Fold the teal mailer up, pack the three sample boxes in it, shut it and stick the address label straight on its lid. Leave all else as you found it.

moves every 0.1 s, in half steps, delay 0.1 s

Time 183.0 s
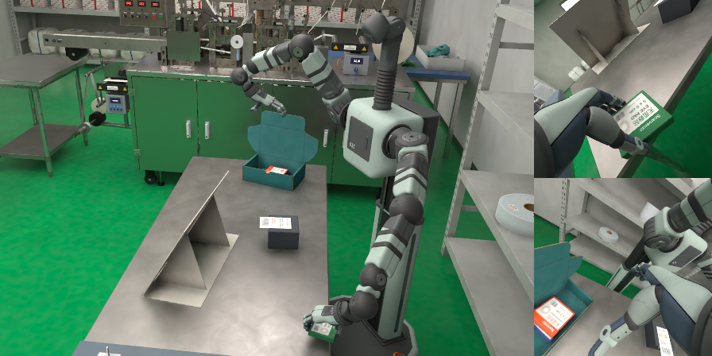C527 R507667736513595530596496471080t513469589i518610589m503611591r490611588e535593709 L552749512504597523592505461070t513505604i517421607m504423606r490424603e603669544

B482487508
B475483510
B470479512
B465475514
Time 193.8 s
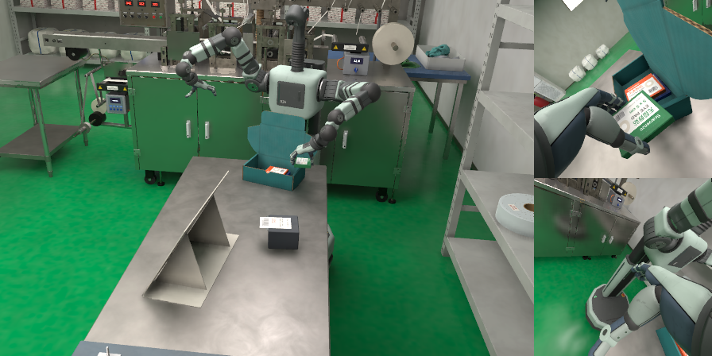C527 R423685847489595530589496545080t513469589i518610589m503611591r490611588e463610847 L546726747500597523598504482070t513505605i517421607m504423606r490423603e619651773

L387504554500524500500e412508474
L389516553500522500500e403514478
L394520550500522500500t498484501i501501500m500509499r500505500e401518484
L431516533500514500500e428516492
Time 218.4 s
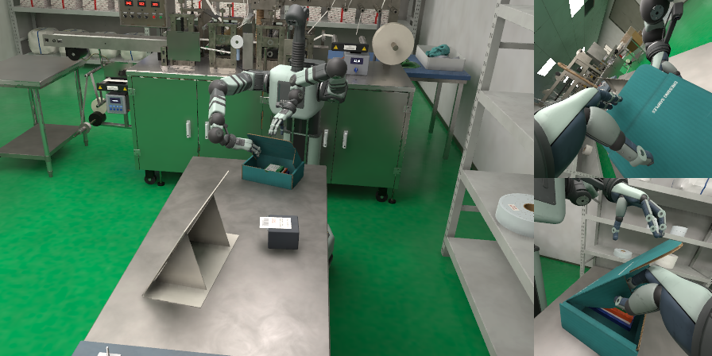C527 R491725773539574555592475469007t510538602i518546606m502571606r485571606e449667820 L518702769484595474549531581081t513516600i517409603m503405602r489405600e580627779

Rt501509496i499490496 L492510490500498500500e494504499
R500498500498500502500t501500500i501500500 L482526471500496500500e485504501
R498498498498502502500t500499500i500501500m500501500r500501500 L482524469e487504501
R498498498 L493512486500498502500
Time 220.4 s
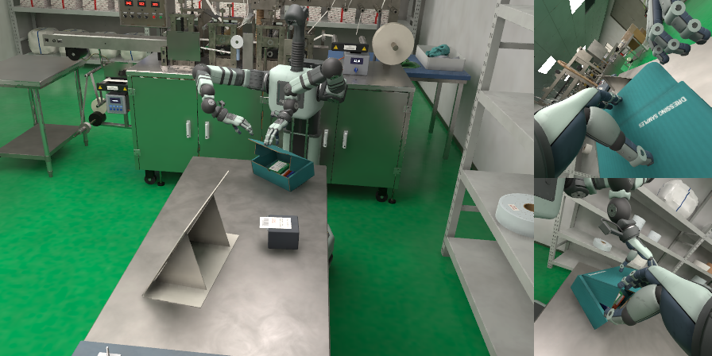C527 R483707788542588522585471455045t513513604i518566606m503576605r489593601e425656851 L513712760485595473547531582081t513516600i517409603m504405603r489405600e576628779

R585536593481500504500m500497500r500498501 L494534480502500500500i501495496
R590548582481500504500r500497501 L496534481
R590562564481500504500m500497500r500497501 L496536481505500497500
R591574543479502503500m500497500r500497500 L494538482512500494500t500499501i500499500m500500499
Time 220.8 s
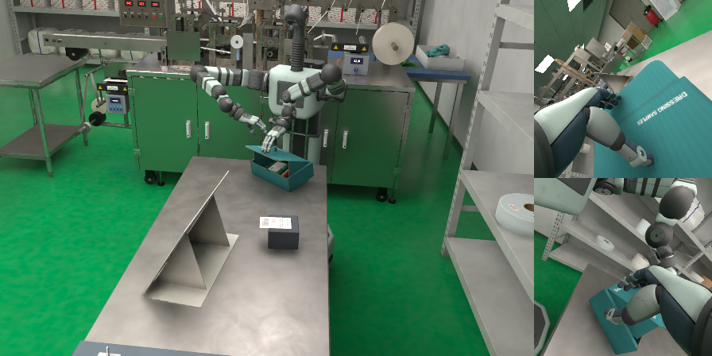C527 R500716806539592509585468459043t513513604i518566606m503573605r490591602e420661864 L512719756485595474547530583081t513516600i518405600m503406603r489405600e575634776

R588582520479502503500m500497500r500497500 L491536484516500493500t500498501i500498499
R581586496481502504500m500497500e521560427 L493536484516500491500t500488503i499504501m500503500
R574590474480502506500m500497500r500498500e531568417 L496528489512500492500t500479505i499509503m500506501
R568592456478502505500m500497500r500497500e539574419 L499514496t500479504i499510503
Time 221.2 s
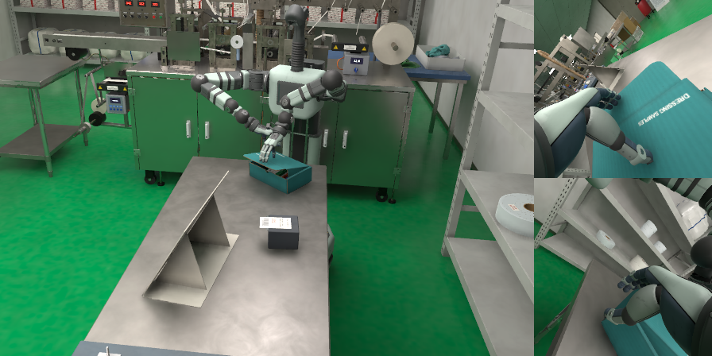C527 R518733808537593495586464463041t513513604i518566606m503569605r490587602e422670855 L510727753491598484549518585081t513511602i518406600m503408602r489405600e576639773

R549570458483500504500m500497500 Lt501481502i500509503m500505501
R523534479r500497500 Lt500489501m500502501
Rm500499500r500497500 Lt500518497i501496501m500499502r500505502
R500498500r500497500 L502498502t500526495i500492499m500494500r500502501
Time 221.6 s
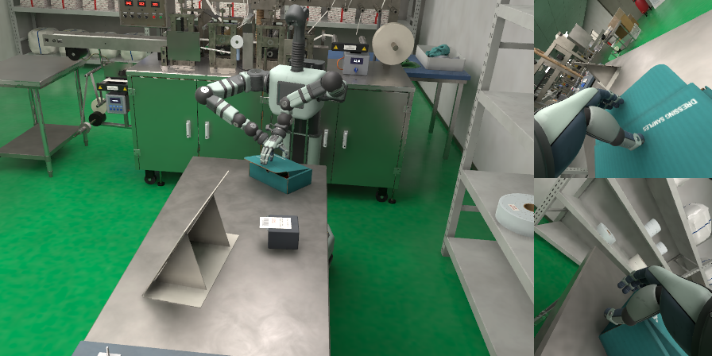C527 R526745801534593487587463466040t513513604i518566606m503566605r490584602e429682842 L510728752492599485549517586065t513492605i517416604m503413604r489405600e576640772

Rr500497500 Lt500528492i500492497m500493498r500499499
Rr500497500 Lt500510496m500493497
Lt500500499m500495498
R502498498r500497500 L504500499i500496497m500498499
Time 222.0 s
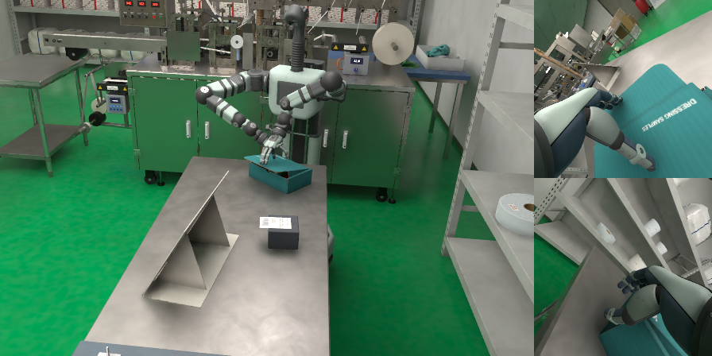C527 R526745801535593486586463466040t513514604i518566606m503566605r490580602e429682842 L510728752492599485549517586081t513520599i517410604m503405602r489406599e576640772

Lt500497501i500495496m500501500
Rr500497500 Li500494496
Rr500497500 Li501495496m500501501
Rr500497500 Li500498499
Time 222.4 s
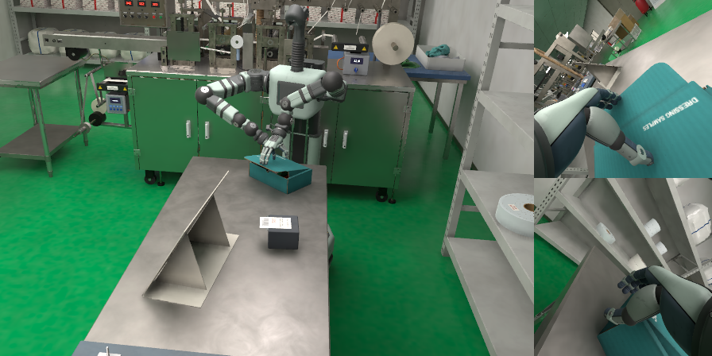C527 R526745801535593486586463466040t513514604i518566606m503566605r490577602e429681842 L510728752492599485549517586081t513516600i518405601m503405602r489405599e577640772

R508500502500502500500r500497500 L502500500502502500500i500501501
R530500495500514500500r500497500 L504500499502514500500
R555498484500526500500 L507498497500528500500i500502501m500501500
R565500474500534500500r499497500 L509496496500534502500
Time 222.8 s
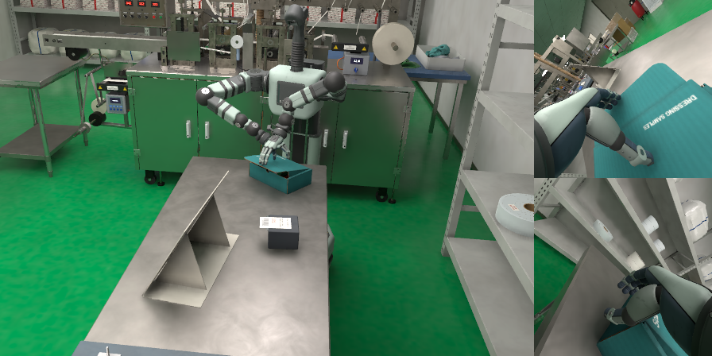C527 R530745800534593484584463460040t513514604i518566606m503566605r490573602e431683841 L511728752491599486554516582081t513516600i518405601m503405603r489405599e579641772

R563500467498536500500 L512496494500536502500
R558498462498538500500r500497500e553542455 L509498496500538502500
R552498461500536502500r500497500e555536455 L507496497498536502500m501500500
R531498474500522502500r500497500e537520472 L504496499498522502500
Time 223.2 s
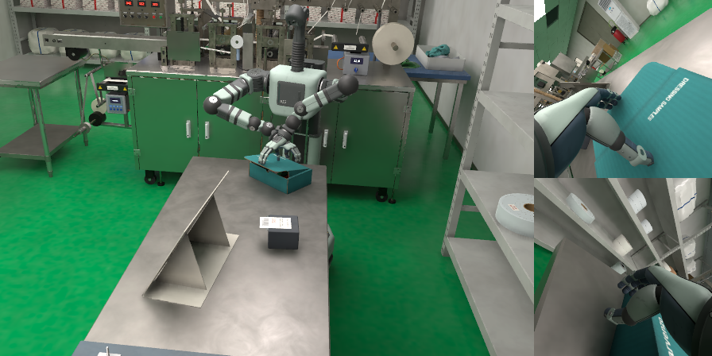C527 R543745792529593476571463440040t513514604i518566606m503566605r489570602e440690830 L513728750487598488574518565081t513516600i518406601m503406602r489405599e593643770

R512498492498508500500r500497500e515506489
L500500502500502500500
hold
hold
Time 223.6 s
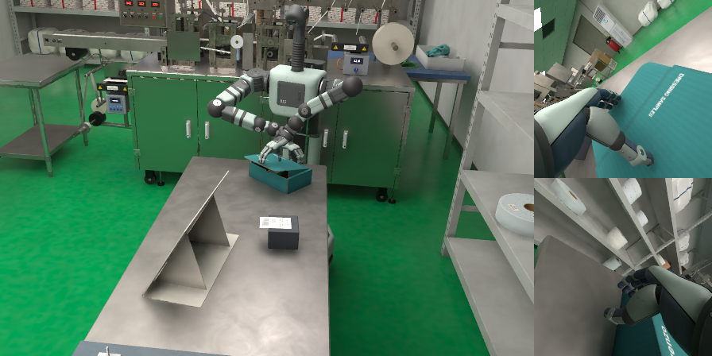C527 R546745790527593474566462435040t513514604i518566606m503566605r489567602e445693827 L513728750485598489578518560081t513516600i518406601m504405602r489405599e598644770

hold
hold
R500500502 L499500504m499500501
R498500502
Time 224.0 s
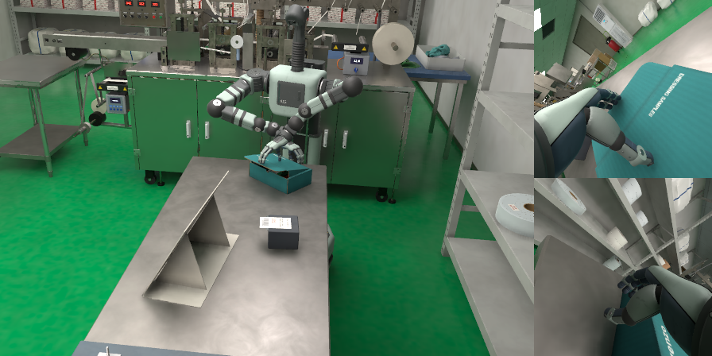C527 R546745790527593474567462435040t513514604i518566606m503566605r489567602e445693827 L513728750485598489578519560081t513516600i518406601m504405602r489405599e598644770

hold
R500500502
L500498502
hold
R497500497t500503500i500496500m500496500r500497500 L497514497506500491500
R488498489t500506500i500493500m500493500r500493500 L490542490518500473500m500501499
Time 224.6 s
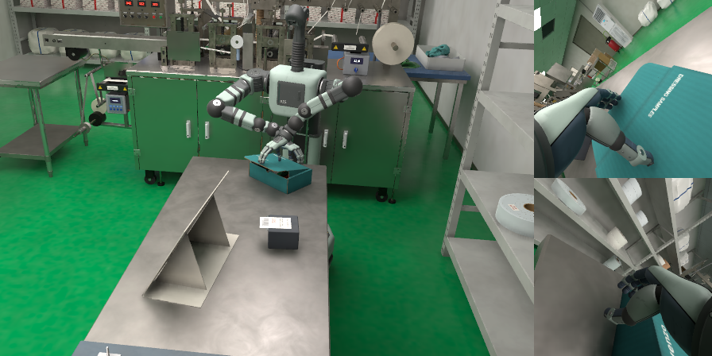C527 R545745789527593474567462435040t513514604i518566606m503566605r489567602e445693827 L513728750486598489578518560081t513516600i518406601m503405603r489405599e597644770

R481498483t500509500i500490500m500490500r500490500 L489556487526500465500
R478498481t500511500i500489500m500489500r500489500 L490548491524500467500
R485498486t500510500i500494500m500495500r500490500 L497534497521500472500
R495498495t500504500i500494500m500495500r500495500 L502522502518500475500
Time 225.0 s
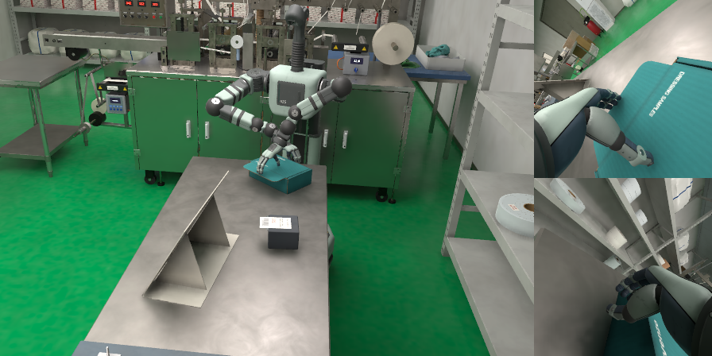C527 R542745786527593474567462435021t513522605i518556606m503555606r489557602e444691828 L511737748506600504579493561081t513516600i518406601m503406602r489405599e584645769

Rt500503500m500496500r500497500 L508520508518500473500
Rt500503499i500496499m500498499 L510520510521500472500m501501501
Rt501514496i499491497m500496498 L513518513523500470500m501502502
Rt499500500i500499500m500499500 L518516519524500467500i500501501
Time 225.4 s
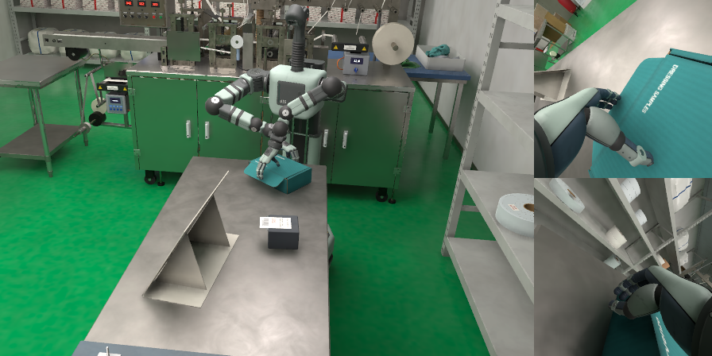C527 R541745785527593474567462436009t513528604i518550606m503550605r489551602e443690828 L512740749523596518576471558081t512516600i518405601m503404601r489405599e574646771

Rt500506498i500496499m500498500 L523510524521500470500
Rt499495502i500504501m500501501 L528502529515500481500i500503502m500504502e483506504
L529494527506500491500i500505502e509498498
L524484520500500500500i500507503m500508503
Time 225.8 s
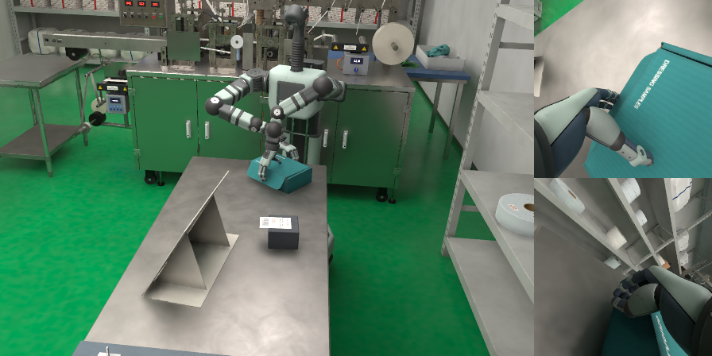C527 R542745786527593474567462436001t513534603i518546604m503548605r490551602e443690828 L515741753539587530569451553081t513516600i517401599m503400601r489405599e567647773

Rr499499500 L519474515494502509500i500509504m500510503
L519472515488502516500i500510504m500511503
L521472517483500523500i500510504m501511502
L522474519479500528500
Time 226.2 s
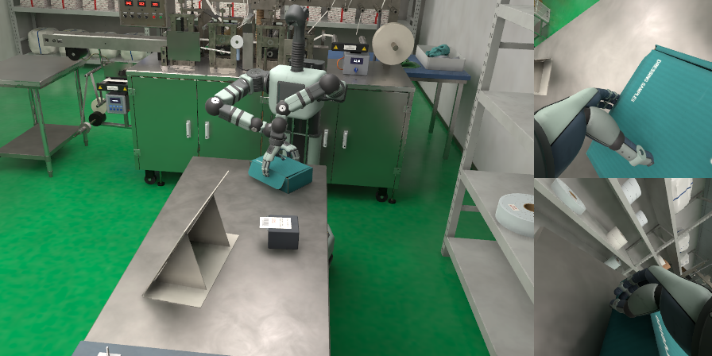C527 R542745786527593474567462436007t512530605i517550605m503549605r490550602e443690828 L518737755533591525572458555081t513516600i517403600m503402602r489405599e575642772

L518480519484502523500i501508503m501509502
Rr499500500 Lm500507501
Rr499500500 L496490499497500503500i501502500m500504501
L479480483498500502500i500496498
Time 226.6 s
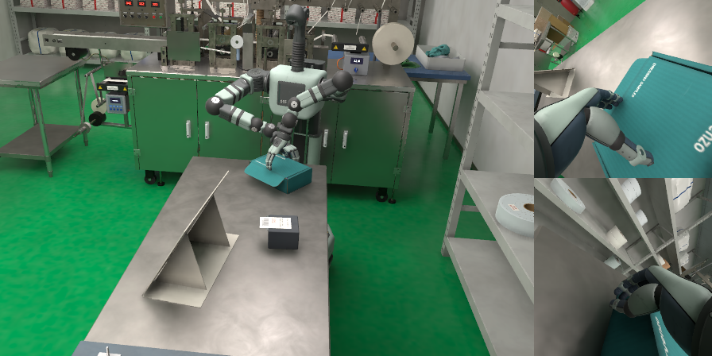C527 R542745786527593474567463436007t512530605i517550605m503549605r490550602e443690828 L521733758519597515577476559081t513516600i518412604m504409604r489405599e587639771

R498498500500502500500 L476466480491500510500i500494498m500501500
L483456486482500527500m500498499
L495454495473500539500m500496499
Rr500501500 L502456500470502542500m500496499e577512497
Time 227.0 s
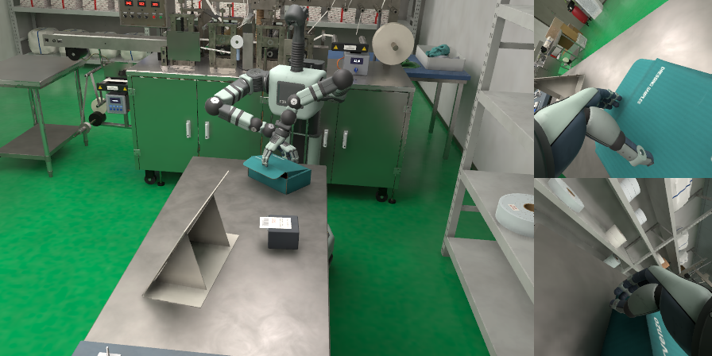C527 R541745785527593474566462435007t512529605i517550605m503549605r489550602e443690828 L516727754511599508579487560081t513516600i518407602m504411604r489405599e589637772

L503466503476500533500m500496499e560518497
Rr501500500 L502484502488500516500
hold
L497498503500500500500
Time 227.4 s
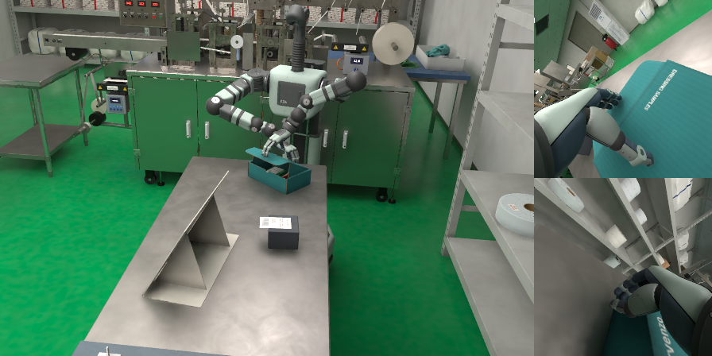C527 R542745785526593474566463435007t512529605i517550605m503549605r489550602e443690828 L516720753488599491579515560081t513516600i518406602m504406602r489405599e601639772

hold
L502498502
hold
hold
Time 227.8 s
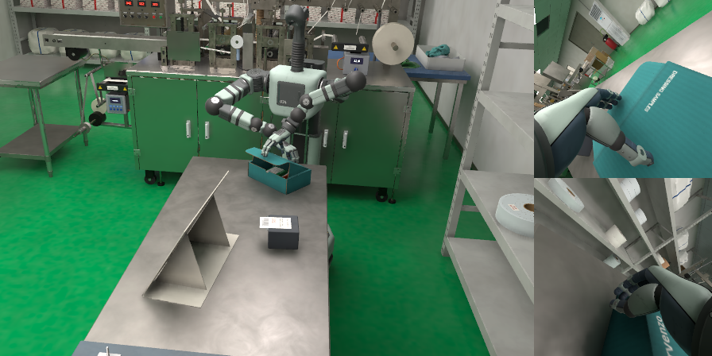C527 R541745785527593474566463435007t512529605i517550605m503549605r490550602e443690828 L516720753488599491579515560081t513516600i518406602m504406602r489405599e601639772

R501498504
hold
hold
hold
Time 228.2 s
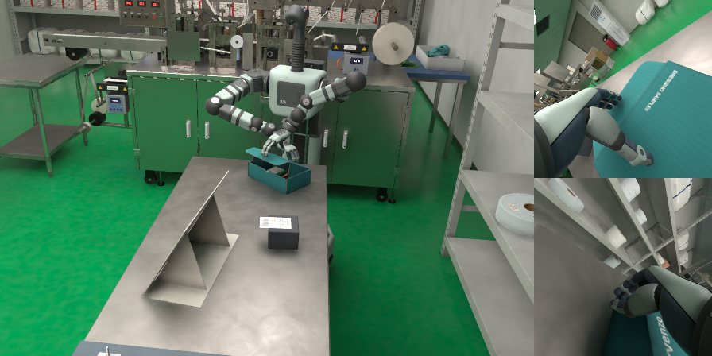C527 R542745785527593474566463435007t512529605i517550605m503549605r490550602e443690828 L516720753488599491579515560081t513516600i518406602m504406602r489405599e601639772

R494500499 L489518493506500493500
R488500497 L479536485512500484500
L474544480513500480500
R494498501 L474544480513500480500
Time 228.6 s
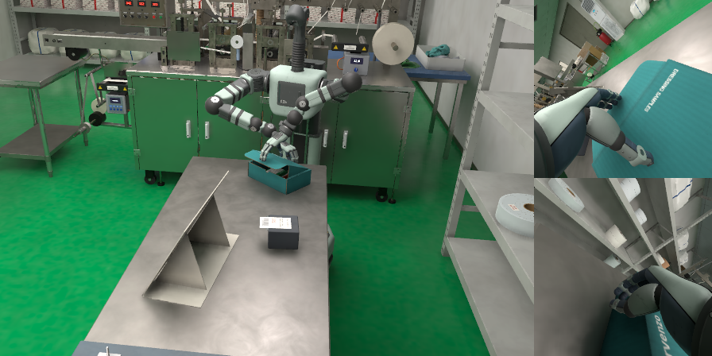C527 R540745785527593474566463435007t512529605i517550605m503549605r490550602e443690828 L514725751495600497579506561081t513516600i518406602m504406602r489405599e596640771

L482542488515500479500
L491538494517500477500
L495536497516498477500m500499501
Rr499500500 L495536497516498477500
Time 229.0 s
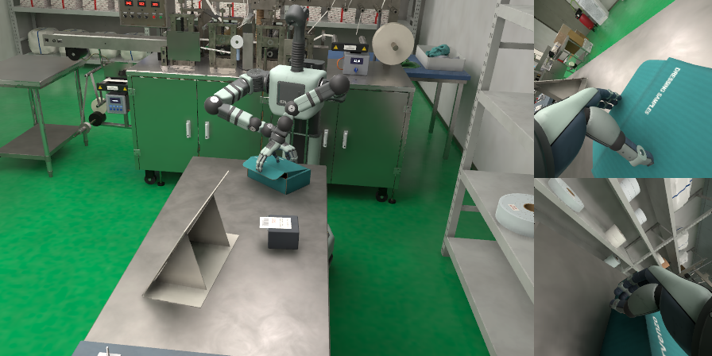C527 R540745785527593474566463435007t512529605i517550605m503549605r490550602e442689828 L511734748511599508579486560081t513516600i518406602m504405602r489405599e584643770

L498530500515500481500m499500501
L503522505512500484500
L506520508509500486500
L508518510509500486500i499500500
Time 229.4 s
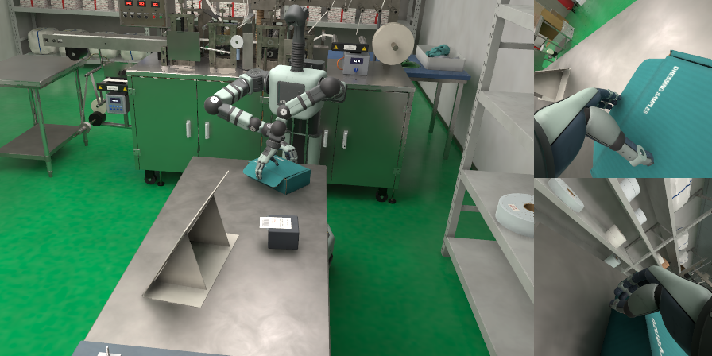C527 R540745785527593474566463435007t512529605i517550605m503549605r489550602e442689828 L511740748524595518576470558081t513516600i518406601m503404603r489405599e574646771

Rr500501500 L510512510512500484500m500502500
L510508510512500484500
Rr501501500 L512506511512500482500m501503500
L513504513512500482500i500502501
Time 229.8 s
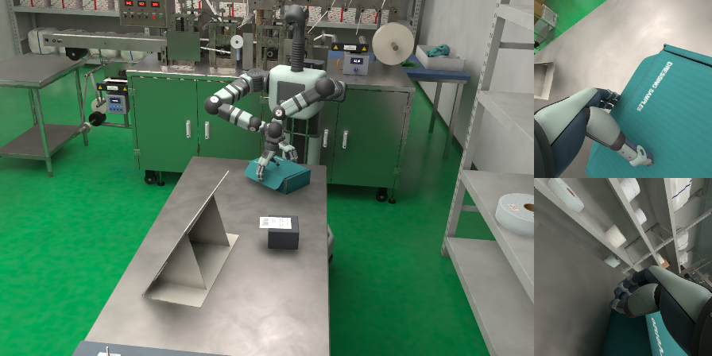C527 R540745785527593474566463435007t512529605i517550605m503549605r489550602e442689828 L512741750533591525572458555081t513516600i517404601m503403602r489405599e569648772

L517504516509500486500i500503501
L520504519508500492500i500504502m501505501
L522502519506500493500i500506502m501507501
Rr499499500 L520502519506500493500m501509502
